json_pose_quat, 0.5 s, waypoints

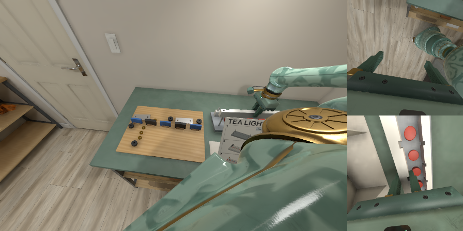R 173 -648 1006, 2 1 -100, 78 -63 1, 22. L 344 290 1197, 0 0 -100, -70 -72 0, 110. Base. Head -37 49. Camera 100 -48 1465, 53 -40 -75, -60 -80 0
{"right": {"position": [0.173, -0.648, 1.006], "rotation": [0.000, 0.903, 0.429, 0.010], "gripper": 0.022}, "left": {"position": [0.344, 0.290, 1.197], "rotation": [0.002, 0.926, -0.377, 0.000], "gripper": 0.110}, "base": [0.000, 0.000, 0.000], "head": [-0.648, 0.849]}

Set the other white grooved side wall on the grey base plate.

{"right": {"position": [0.165, -0.655, 1.005], "rotation": [0.002, 0.903, 0.429, 0.006], "gripper": 0.000}, "left": {"position": [0.344, 0.290, 1.196]}, "head": [-0.647, 0.849]}
